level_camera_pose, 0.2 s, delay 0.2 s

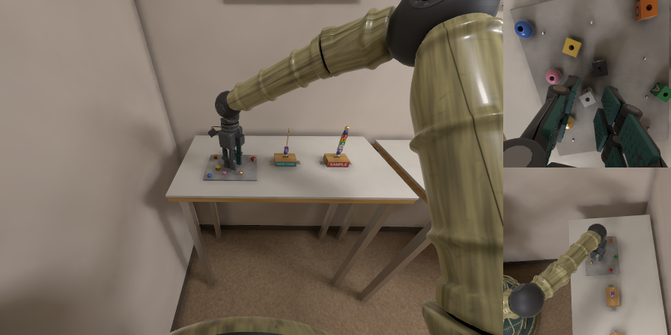R -75 453 606, 0 100 0, 48 0 88, 30. Camera 497, 0 62 78, 100 0 0
R481613401500600500548500588030

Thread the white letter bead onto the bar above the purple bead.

R481616402500600500548500588030
